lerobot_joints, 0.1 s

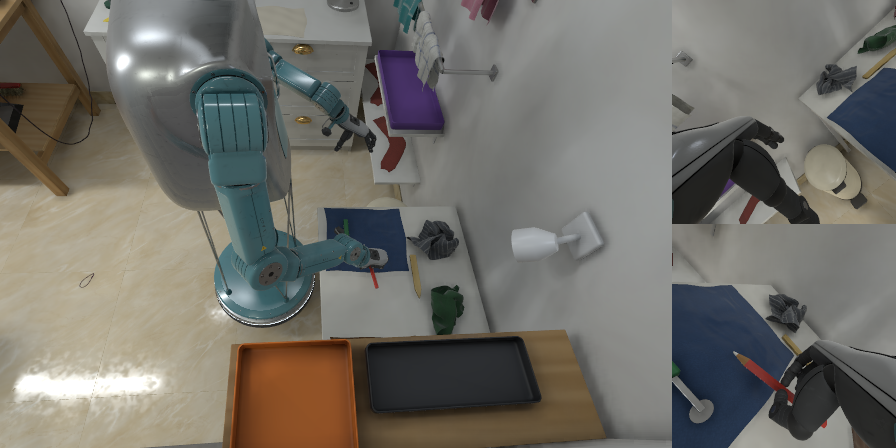R joints -5 22 -24 76 -7 -30 42, 355 -273 42, 0 0 -100, 100 -7 0, 0, tips 18 35 106, 19 56 108, 7 44 65. L joints 14 26 -52 105 -2 -65 49, 384 101 193, 0 0 -100, -98 18 0, 96, tips 15 12 123, 21 -106 124, 4 -106 125. Torso joints 476. Base. Camera 58 -667 1079, 19 48 -86, 97 -24 8
{"right_j1.pos": -4.7, "right_j2.pos": 22.4, "right_j3.pos": -24.1, "right_j4.pos": 76.2, "right_j5.pos": -7.0, "right_j6.pos": -29.8, "right_j7.pos": 41.6, "right_grip.pos": 0, "right_thumb_x.pos": 17.7, "right_thumb_y.pos": 34.7, "right_thumb_z.pos": 105.9, "right_index_x.pos": 18.9, "right_index_y.pos": 56.2, "right_index_z.pos": 107.6, "right_middle_x.pos": 6.8, "right_middle_y.pos": 44.0, "right_middle_z.pos": 64.7, "left_j1.pos": 13.9, "left_j2.pos": 26.0, "left_j3.pos": -52.3, "left_j4.pos": 105.4, "left_j5.pos": -1.6, "left_j6.pos": -65.3, "left_j7.pos": 48.8, "left_grip.pos": 100, "left_thumb_x.pos": 15.2, "left_thumb_y.pos": 12.0, "left_thumb_z.pos": 123.1, "left_index_x.pos": 21.2, "left_index_y.pos": -105.6, "left_index_z.pos": 124.2, "left_middle_x.pos": 4.1, "left_middle_y.pos": -106.2, "left_middle_z.pos": 125.3, "t1.pos": 476.0, "forward.pos": 0.0, "left.pos": 0.0, "turn_left.pos": 0.0}

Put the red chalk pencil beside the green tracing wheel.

{"right_j1.pos": -6.6, "right_j2.pos": 15.4, "right_j3.pos": -21.8, "right_j4.pos": 77.9, "right_j5.pos": -15.2, "right_j6.pos": -33.3, "right_j7.pos": 43.7, "right_grip.pos": 0, "right_thumb_x.pos": 17.9, "right_thumb_y.pos": 36.8, "right_thumb_z.pos": 104.7, "right_index_x.pos": 19.5, "right_index_y.pos": 52.5, "right_index_z.pos": 105.6, "right_middle_x.pos": 6.8, "right_middle_y.pos": 44.1, "right_middle_z.pos": 64.6, "left_j1.pos": 13.9, "left_j2.pos": 26.0, "left_j3.pos": -52.3, "left_j4.pos": 105.4, "left_j5.pos": -1.6, "left_j6.pos": -65.3, "left_j7.pos": 48.8, "left_grip.pos": 100, "left_thumb_x.pos": 15.1, "left_thumb_y.pos": 11.9, "left_thumb_z.pos": 123.1, "left_index_x.pos": 21.2, "left_index_y.pos": -105.6, "left_index_z.pos": 124.3, "left_middle_x.pos": 4.1, "left_middle_y.pos": -106.1, "left_middle_z.pos": 125.3, "t1.pos": 476.0, "forward.pos": 0.1, "left.pos": -0.3, "turn_left.pos": 0.0}
